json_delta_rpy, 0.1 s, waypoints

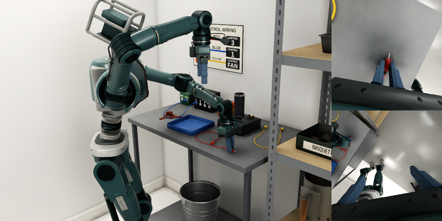R 383 -327 441, 0 0 -100, 0 -100 0, 110. L 550 -64 14, 13 -14 -98, -70 -72 1, 11. Base. Camera 223 -1622 752, 1 95 -32, 100 -3 -5

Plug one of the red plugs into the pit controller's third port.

{"right": {"position": {"x": 0.1, "y": -0.1, "z": -0.2}}, "left": {"position": {"x": -4.9, "y": 9.0, "z": 26.0}, "rotation": {"roll": -0.1, "pitch": -0.2, "yaw": 0.6}, "grip": 0.00}, "base": {"forward": 0.0, "left": -0.1, "turn_left": 0.0}}
